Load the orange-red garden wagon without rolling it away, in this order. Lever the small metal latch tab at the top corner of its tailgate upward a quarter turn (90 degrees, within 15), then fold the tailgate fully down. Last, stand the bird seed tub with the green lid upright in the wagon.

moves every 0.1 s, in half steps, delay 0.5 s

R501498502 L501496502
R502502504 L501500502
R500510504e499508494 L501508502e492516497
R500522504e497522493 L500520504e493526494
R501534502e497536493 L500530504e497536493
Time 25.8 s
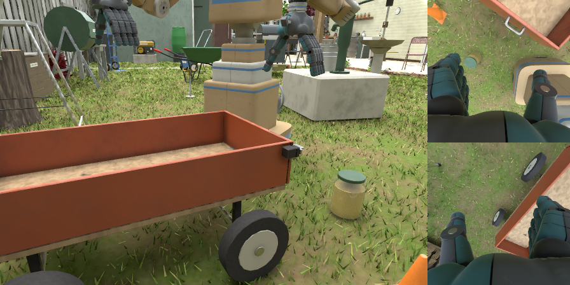C520 R397498558499600500581501442156t500404681i543593684m514593684r486593684l457593684e433458628 L571519512501600500419500558156t500597680i543407683m514407683r486407683l457407683e632467566

R501540502e497542493 L501538502e497540493
R499550503e497546495 L501548502500500500500e494546496
R500556504502500499500e497546495 L501546502e494544496
R501556506503500497500e498544492 L501538502e497540493
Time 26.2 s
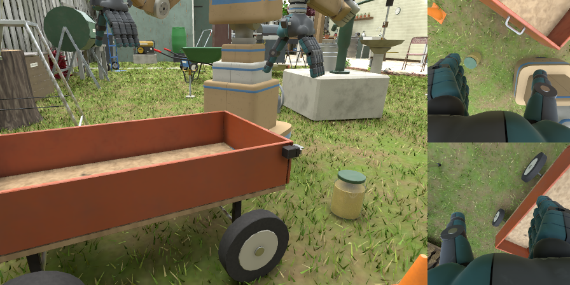C520 R397501558500600501581501442156t500404681i543593684m514593684r486593684l457593684e433461628 L571522512501600501419500558156t500597680i543407683m514407683r486407683l457407683e632470566

R503556505503500497500e498544492 L501534502e498536490
R503560507504500498500e500548491 L501536502500500500500e498538490
R503564507504500498500e501550493 L501538502e498538490
R503566507503500497500e499548494 L501538502e498538490
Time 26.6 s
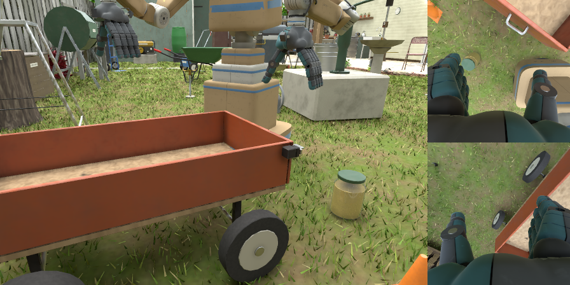C520 R397513558500600501581501442156t500404681i543593684m514593684r486593684l457593684e433472628 L571533512501600501419500558156t500597680i543407683m514407683r486407683l457407683e633478566

R503562507503500497500e498546492 L501534502e499534489
R503562507503500497500e498546492 L501534502e499534489
R505558506504500498500e498546492 L501532502e499534489
R504560509505500497500e500546491 L501534502e499534489
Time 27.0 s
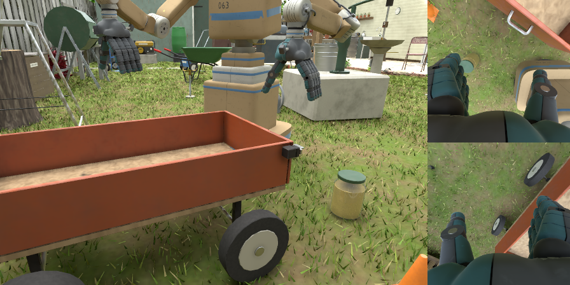C520 R398527559502600504581501442156t500404681i543593684m514593684r486593684l457593684e433484627 L571542512501600501419500558156t500597680i543407683m514407683r486407683l457407683e635485564

R503560507505500496500e498546492 L501534502e499532489
R504568509505500496500e499550494 L501536502e499534489
R506568508503500497500e502552495 L501536502e499532489
R506562508504500498500e500550496 L501532502e500530487
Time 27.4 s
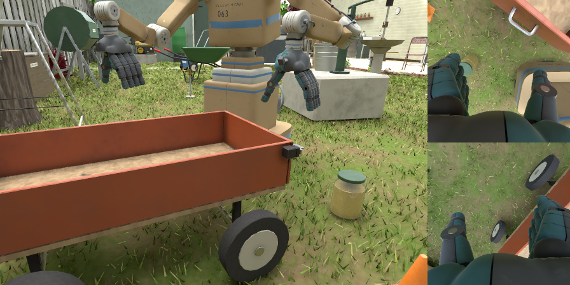C520 R399542560504600507581501442156t500404681i543593684m514593684r486593684l457593684e433495627 L571551512501600501419500558156t500597680i543407683m514407683r486407683l457407683e636491562

R507560510505500497500e499550494 L500532500e500528487
R507560510505500496500e499550494 L500530500e501526484
R506552508503500497500e496548495 L500524500e506516480
R503532505e495536494 L500514500498500501500e505508482
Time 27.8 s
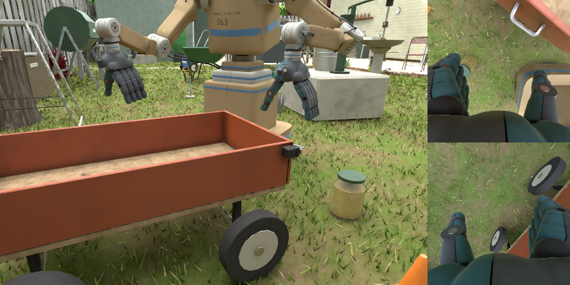C520 R400557562507599511581500442156t500404681i543593684m514593684r486593684l457593684e432507627 L571560512501600501419501558156t500597680i543407683m514407683r486407683l457407683e638496560

R500514504e497516493 L500502500e500506491
R499500503500500500500
hold
hold
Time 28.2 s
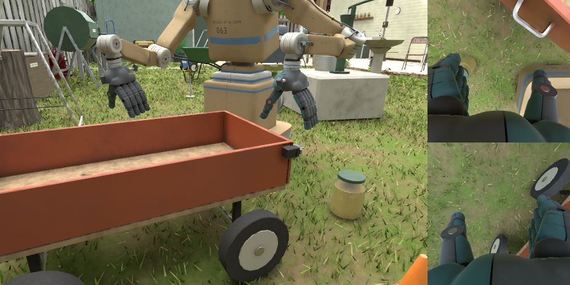C520 R402571564510598514581501442156t500404681i543593684m514593684r486593684l457593684e432519627 L571567512501600501419501558156t500597680i543407683m514407683r486407683l457407683e640499556

hold
R503492483495504498500t500501500i500499500m500499500r500499500l500499500 L503498488495512504500t500498500i500502500m500502500r500502500l500502500
R506484464488510497500t500507500i500493500m500493500r500493500l500493500 L507498472491524509500t500493500i500507500m500507500r500507500l500507500
R507476448486514498500t500511500i500488500m500488500r500488500l500488500 L510500460485532511500t500488500i500512500m500512500r500512500l500512500
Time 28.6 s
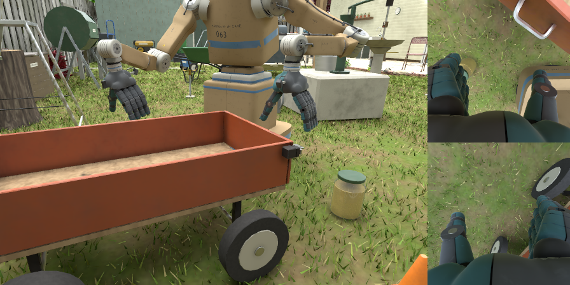C520 R401572564510598515581501442156t500404681i543593684m514593684r486593684l457593684e432521627 L571567512501600500419501558156t500597680i543407683m514407683r486407683l457407683e641498555

R512472439486516502500t500511500i500489500m500489500r500489500l500489500 L511500453482540513500t500489500i500512500m500512500r500512500l500512500
R520464429485518507500t500510499i500489499m500489499r500489499l500489499 L511500444481548516500t500490500i500511500m500511500r500511500l500511500
R526460422486522509500t500509499i500489500m500489500r500489500l500489500 L512500439479552516500t500490500i500511500m500511500r500511500l500511500
R535458420487522510500t500509499i500489500m500489500r500489500l500489500 L512500439476552515500t500490500i500511500m500511500r500511500l500511500
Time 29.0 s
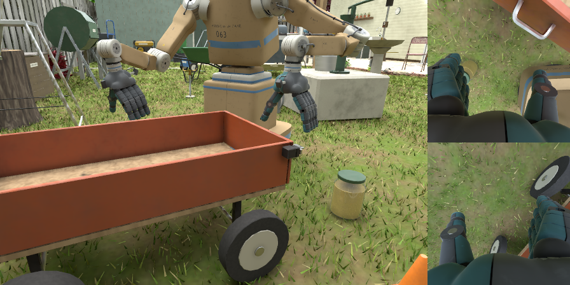C520 R402571560511599510579497439156t500406681i543591684m514591684r486591684l457591684e431520626 L571568509498600497425500566156t500594681i543409684m514409684r486409684l457409684e643495555

R540458424487520510500t500510499i500489500m500489500r500489500l500489500 L511500442474550516500t500490499i500511500m500511500r500511500l500511500
R547458425485518511500t500511500i500489500m500489500r500489500l500489500 L509498447476546515500t500491499i500511500m500511500r500511500l500511500
R553464429485516509500t500511500i500489500m500489500r500489500l500489500 L510496451475542514500t500491499i500511500m500511500r500511500l500511500
R565478435485514507500t500511500i500489500m500489500r500489500l500489500 L511496453475540512500t500490500i500511500m500511500r500511500l500511500
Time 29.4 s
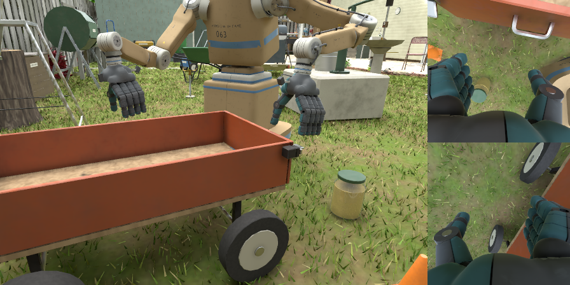C520 R406564544508600498570493429131t500419681i543576684m514576684r486576684l457576684e434517618 L573569496484598487452503588132t500582681i543424684m514424684r486424684l457424684e648483554

R570494441486512502500t500511500i500489500m500489500r500489500l500489500 L511496457474536510500t500489500i500511500m500511500r500511500l500511500
R562524449490512502500t500511500i500489500m500489500r500489500l500489500 L509494463474534510500t500489500i500511500m500511500r500511500l500511500
R551550459497514503500t500511500i500490500m500490500r500490500l500490500 L508494465474532510500t500489500i500511500m500511500r500511500l500511500
R539560471503516507500t500511500i500495500m500495500r500495500l500495500 L508496465474530510500t500489500i500512500m500512500r500512500l500512500
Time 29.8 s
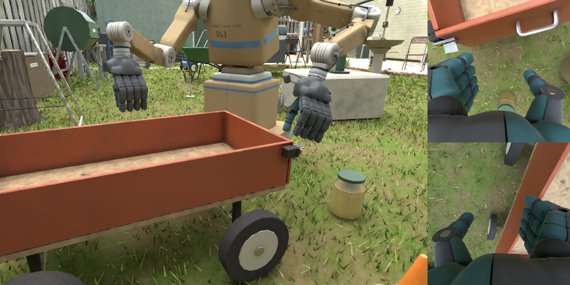C520 R416556526499599488559491420107t500429681i543563684m514563684r486563684l457563684e443514609 L574570484466592480486516598108t500571681i543437684m514437684r486437684l457437684e650478554

R528558480508516512500t500502500i500499500m500499500r500499500l500499500 L507496468473528508500t500489500i500505500m500505500r500505500l500505500
R518546487508514516500t500509499i500495499m500495499r500495499l500495499 L506496471472528506500t500489500i500505500m500505500r500505500l500505500
R514532491508510516500t500504500i500498500m500498500r500498500l500498500 L505496473472526506500t500499500i500501500m500501500r500501500l500501500
R508516498t500505500 L502496477472526506500t500495499i500505499m500505499r500505499l500505499
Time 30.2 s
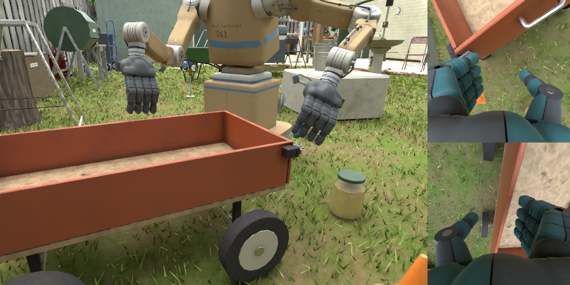C520 R429561514495598483551488415083t500441681i543550684m514550684r486550684l457550684e455514603 L576569475453585475510534594084t500560681i543450684m514450684r486450684l457450684e650479555

R501502502500500504500t500507500i500498500m500498500r500498500l500498500 L501496478472526506500t500498500i500502500m500502500r500502500l500502500
R498498505498500501500t500502500i500501500m500501500r500501500l500501500 L499496478470524507500t500495500i500502500m500502500r500502500l500502500
Ri500501500m500501500r500501500l500501500 L498496481469524510500t500495500
Ri500501500m500501500r500501500l500501500 L499498483468524508500t500498500i500501500m500501500r500501500l500501500
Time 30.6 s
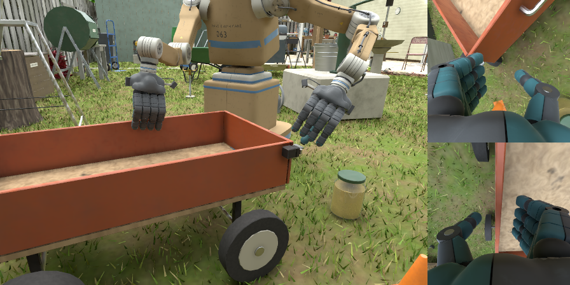C520 R434572510483598491542499409072t500448680i543546683m514546683r486546683l457546683e463511598 L576569467442575470526552581067t500550681i543457684m514457684r486457684l457457684e649484556

L497496484468522508500t500490498i500504499m500504499r500504499l500504499
R501496502 L496496486470520507500t500498500i500500499m500500499r500500499l500500499
L496496491472518506500t500498500i500499500m500499500r500499500l500499500
L497496495478512504500
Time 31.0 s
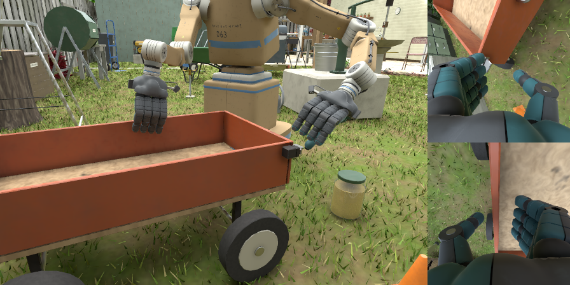C520 R434573510481598491542499409069t500451680i543546684m514546684r486546684l457546684e464511598 L576569462431564467536570561062t500547681i543460684m514460684r486460684l457460684e646492557

L501496497484508503500
L500494500490506502500
hold
hold
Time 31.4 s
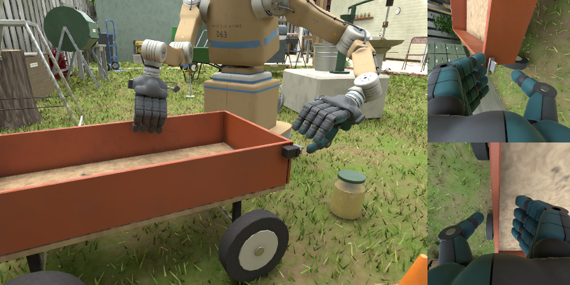C520 R434573510481598491542499409069t500451680i543546684m514546684r486546684l457546684e464511598 L575569459421552466539584537056t500543680i543461683m514461683r486461683l457461683e642499556

L501496502
hold
hold
R500494504 L502494504
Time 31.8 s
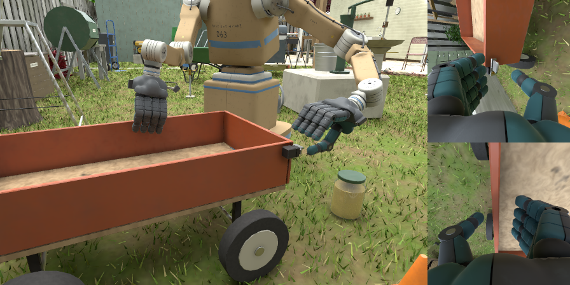C520 R434573510481598491542499409069t500451680i543546684m514546684r486546684l457546684e464511598 L575568458419547465539588529058t500543680i543460684m514460684r486460684l457460684e640501556

L502490504
hold
R500496504
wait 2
Rt500504500i500496500m500496500r500496500l500496500 L480496496
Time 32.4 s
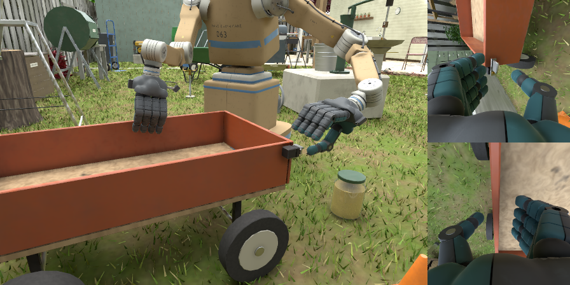C520 R434572510481598491542499409069t500451680i543546684m514546684r486546684l457546684e464511598 L575568458419548465539587529058t500543680i543460684m514460684r486460684l457460684e641500556

Rt500505500i500495500m500495500r500495500l500495500 L460496490
Ri500495500m500495500r500495500l500495500 L451496485
Rt500505500i500495500m500495500r500495500l500495500 L452494482500502500500
Rt500505500i500495500m500495500r500495500l500495500 L458490484
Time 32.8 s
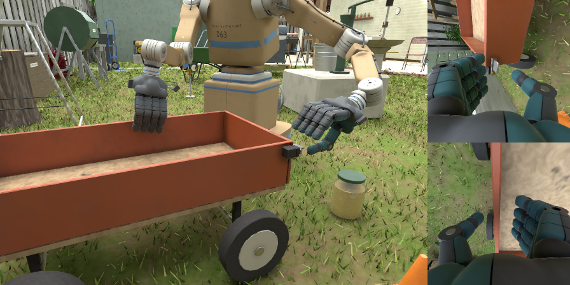C520 R434572511481598491542499409069t500451680i543546684m514546684r486546684l457546684e464511598 L575568458419548465539587529058t500543680i543460684m514460684r486460684l457460684e641500556

Rt500505500i500495500m500495500r500495500l500495500 L466482489
Rt500505500i500495500m500495500r500495500l500495500 L481474498
Rt500505500i500495500m500495500r500495500l500495500 L491466504
Rt500505500i500495500m500495500r500495500l500495500 L496462506
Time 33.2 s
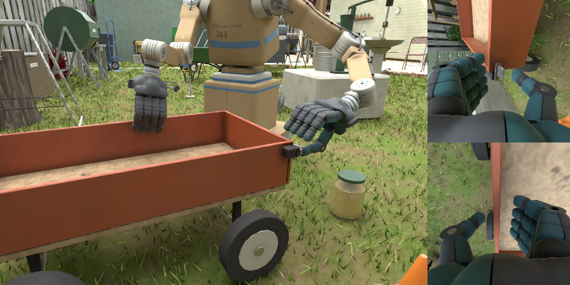C520 R434572511481598491542499409060t500455681i543541684m514541684r486541684l457541684e464511598 L565568454419547466539587529058t500543680i543460684m514460684r486460684l457460684e636504553

Rt500506500i500495500m500495500r500495500l500495500 L499460507
Rt500506500i500495500m500495500r500495500l500495500 L502466499t500496500
Rt500506500i500495500m500495500r500495500l500495500 L505468491t500495500
Rt500506500i500495500m500495500r500495500l500495500 L508470485
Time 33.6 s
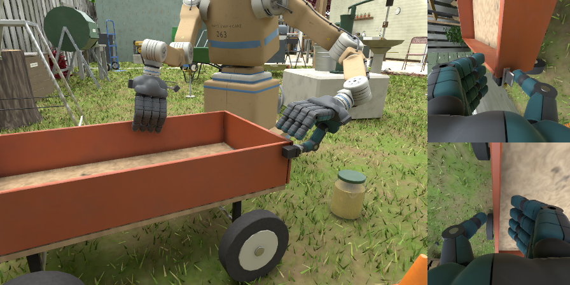C520 R434572510481598491542499409049t500460681i543535684m514535684r486535684l457535684e464511598 L560565453419548466539587529061t500546681i543460684m514460684r486460684l457460684e635503552

Rt500506500i500495500m500495500r500495500l500495500 L509474482t500495499
Rt500506500i500495500m500495500r500495500l500495500 L509478482t500495499
Rt500506500i500495500m500495500r500495500l500495500 L508482483499500498500t500495499
Rt500506500i500495500m500495500r500495500l500495500 L501490497502502490500
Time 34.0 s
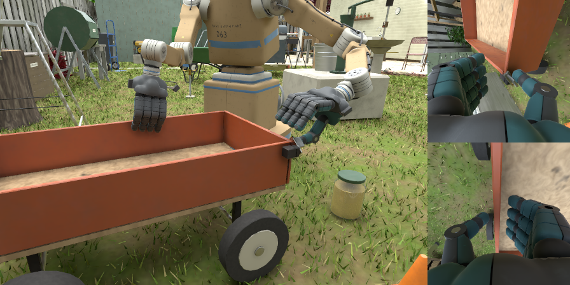C520 R434572511481598491542499409038t500466681i543529684m514529684r486529684l457529684e464511598 L560558453419548466539587529060t500546681i543460684m514460684r486460684l457460684e638499551

Rt500506500i500495500m500495500r500495500l500495500 L491498518507504481500
Rt500506500i500495500m500495500r500495500l500495500 L476502538510510473500t500498500
Rt500506500i500495500m500495500r500495500l500495500 L464504552512514468500t500501500
Rt500501500i500495500m500495500r500495500l500495500 L457510560514514465500t500502500
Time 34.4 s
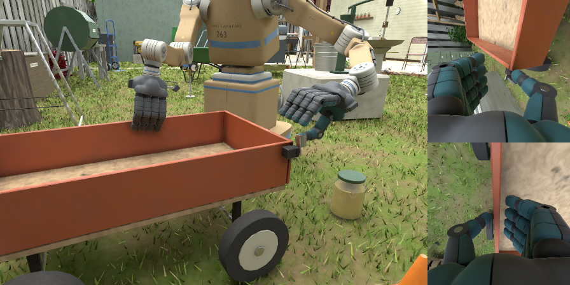C520 R434572511481598491542499409026t500472681i543523684m514523684r486523684l457523684e464511598 L562554449419548467539587529058t500543680i543460684m514460684r486460684l457460684e637497548

Ri500495500m500495500r500495500l500495500 L456518562517514461500t500503500
Ri500495500m500495500r500495500l500495500 L463524554516510459500
Ri500495500m500495500r500495500l500495500 L473532546512502459500
Ri500495500m500495500r500495500l500495500 L486540531506496464500
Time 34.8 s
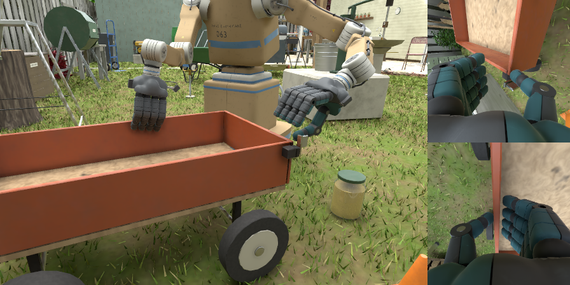C520 R434572511481598491542499409015t500477681i543517684m514517684r486517684l457517684e464511598 L557556456428565476557576532055t500541680i543460684m514460684r486460684l457460684e638493547

Rt500506498i500499499m500499499r500499499l500499499 L493546519500492471500
Rt500516494i500496498m500496498r500496498l500496498 L504544514496494482500
Rt500524490i500493496m500493496r500493496l500493496 L510534511493498494500
Rt500524489i500491496m500491496r500491496l500491496 L510518508
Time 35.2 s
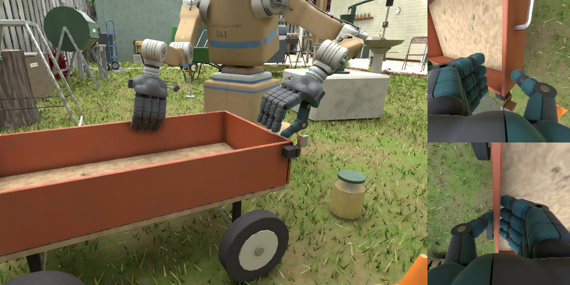C520 R434572510481598491542499409010t500476681i543512684m514512684r486512684l457512684e464511598 L550563468450586488579551535057t500543680i543460684m514460684r486460684l457460684e631499544

Ri500490496m500490496r500490496l500490496
R501494502t500523490 L501496502497500499500
hold
hold
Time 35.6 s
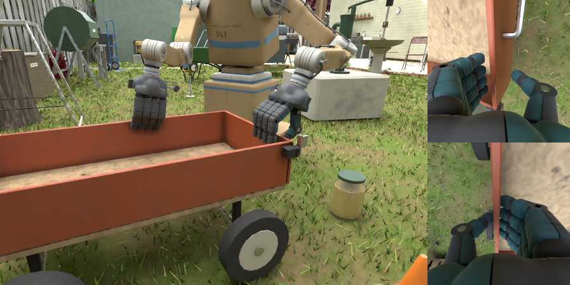C520 R434572511481598491542499409007t500478680i543511683m514511683r486511683l457511683e464511598 L550574471463592484583540538058t500543680i543460684m514460684r486460684l457460684e627508547

hold
hold
hold
R501492502
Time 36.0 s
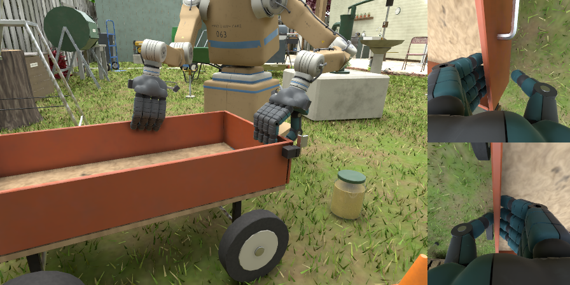C520 R434572511481598490542499409006t500479680i543511683m514511683r486511683l457511683e464511598 L551575471463591483584541537058t500543680i543460684m514460684r486460684l457460684e627509548

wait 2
R500492500 L514492507499500503500t500495500i500506500m500506500r500506500l500506500
R498492501 L527488512498500505500t500489500i500511500m500511500r500511500l500511500
L534490515498500505500t500495500i500502500m500502500r500502500l500502500
R498492501 L537494518497500503500t500487498i500504499m500504499r500504499l500504499
L542498520498500505500t500482495i500506498m500506498r500506498l500506498
L548504522497500508500t500480494i500509498m500509498r500509498l500509498
L555514523495500509500t500481494i500512498m500512498r500512498l500512498
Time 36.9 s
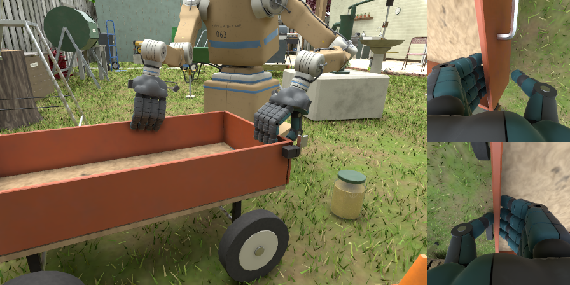C520 R434572511482598491542499409006t500479680i543511683m514511683r486511683l457511683e464511598 L553574472462591483583542537054t500542680i543462684m514462684r486462684l457462684e631506549

L558524526495500509500i500511498m500511498r500511498l500511498
L558532526497500508500t500512505i500500501m500500501r500500501l500500501
L556538525497500508500t500516506i500496502m500496502r500496502l500496502
L548544522495500509500i500494502m500494502r500494502l500494502
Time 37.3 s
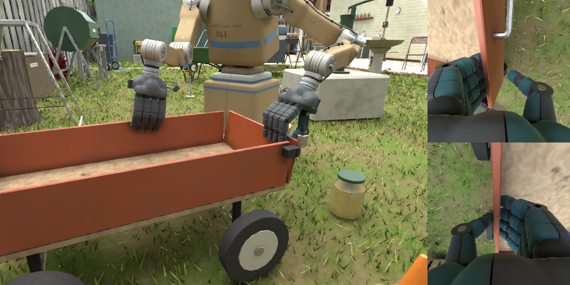C520 R434572511482598491542499409006t500479680i543511683m514511683r486511683l457511683e464511598 L560574475458589481581546536035t500528678i543467683m514467683r486467683l457467683e640498553

L542550520494500507500i500496501m500496501r500496501l500496501
L534554517496500506500
L526554512497500508500l500501500
L518546509496498506500i500501500m500501500r500501500
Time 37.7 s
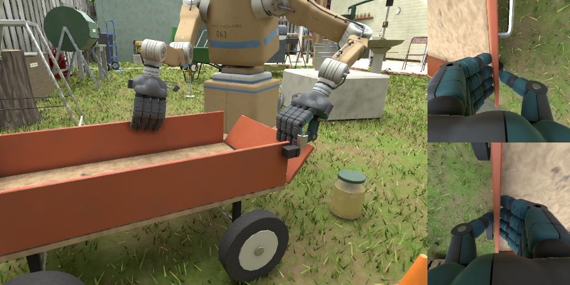C520 R434572511482598490542499409006t500479680i543511683m514511683r486511683l457511683e464511598 L571580480452585479578552535021t500520676i543474683m514474683r486474683l457474683e647494560

L512538508497498503500
L507530506r500502500
L503522503i500502500m500502500
L503510501
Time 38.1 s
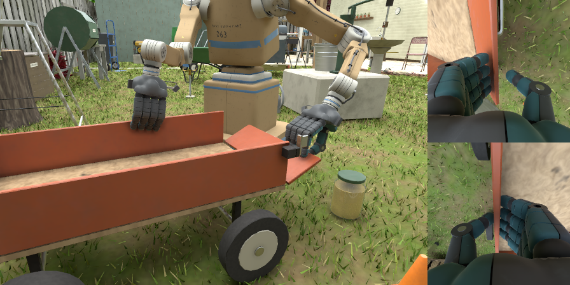C520 R434572511482598490542499409006t500479680i543511683m514511683r486511683l457511683e463511598 L579592484446581477574559533037t500531680i543468684m514468684r486468684l457468684e647501567

L501500502500500500500
Lr500501499l500501499
Li500502499m500502499r500502499
Rt500517493i500493497m500493497r500493497l500493497 L503496503499500498500t500503500i500499499m500499499r500499499l500499499
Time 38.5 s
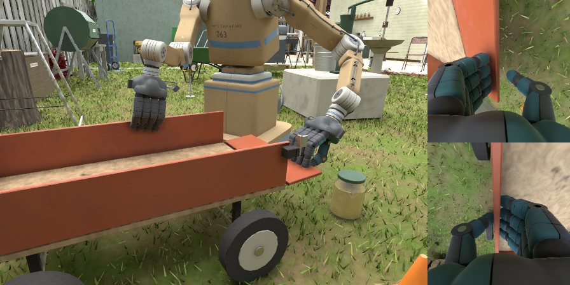C520 R434572510482598490542499409006t500479680i543511683m514511683r486511683l457511683e463511598 L582601485444579475572562532037t500532680i543469684m514469684r486469684l457469684e644507570

Rt500506498i500498499m500498499r500498499l500498499 L515488513499502494500t500509500i500493499m500493499r500492499l500492499
Rt500499500i500501500m500501500r500501500l500501500 L530480526501502488500t500514500i500487499m500486499r500486499l500486499
R501492502t500499500i500501500m500501500r500501500l500501500 L540482539503498483500t500518500i500482500m500482500r500483500l500483500
R501490502t500499500i500502500m500502500r500502500l500502500 L548494551502494479500t500520500i500482500m500482500r500482500l500482500
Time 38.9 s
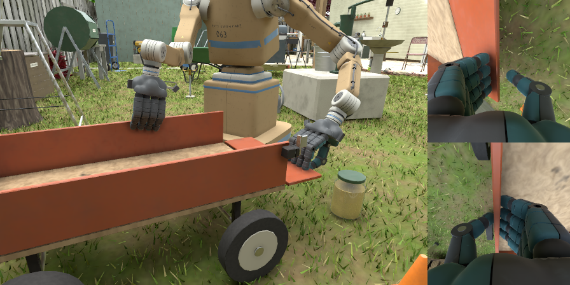C520 R434572510481598490542499409006t500479680i543511683m514511683r486511683l457511683e463511598 L582602484443579475572562532036t500532680i543470684m514470684r486470684l457470684e643508570

R498476501t500499500i500503500m500503500r500503500l500503500 L550514561497488479500t500521500i500482500m500482500r500482500l500482500
R496458500501500502500t500495500i500508500m500508500r500508500l500508500 L550532565494484478500t500521500i500482500m500482500r500482500l500482500
R492440497499498503500t500488499i500515500m500515500r500515500l500515500 L542540567491486480500t500521500i500482500m500482500r500482500l500482500
R490430498t500482499i500518500m500518500r500518500l500518500 L535542565490488483500t500521500i500483500m500483500r500483500l500483500
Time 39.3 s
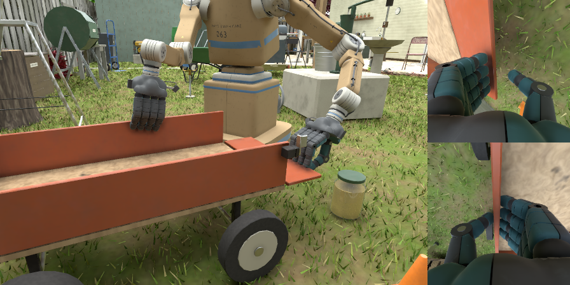C520 R434572510481598490542499409009t500477680i543512684m514512684r486512684l457512684e463511598 L586600488449582476576557532054t500540680i543461683m514461683r486461683l457461683e649501572

R488426499499498503500t500481500i500519500m500519500r500519500l500519500 L533542566489488481500t500521499i500486500m500486500r500486500l500486500
R491432500499498503500t500481500i500518500m500518500r500518500l500518500 L533540566490492478500t500517500i500481500m500481500r500481500l500481500
R491444500499498503500t500480500i500519500m500519500r500519500l500519500 L537532565492496473500t500521499i500485501m500485501r500485501l500485501
R494458501t500480500i500519500m500519500r500519500l500519500 L543524559491496467500t500516500
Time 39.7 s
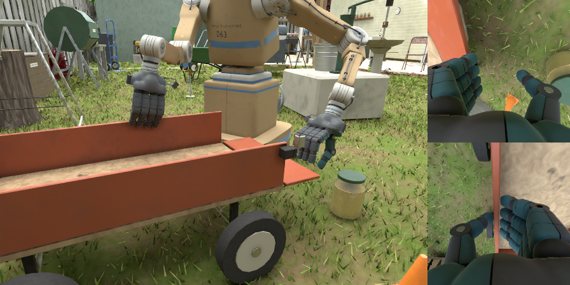C520 R433566510480598490542499409017t500474681i543517684m514517684r486517684l457517684e462509597 L598605501465589470581545539097t500561681i543439683m514439683r486439683l457439683e654500584

R496476502t500486500 L554514550489498461500i500495500m500495500r500495500l500495500
Rt500492500 L566502538487500458500i500495499m500495499r500495499l500495499
Rt500498500 L567490520486500460500
R501496502 L563484508486500465500
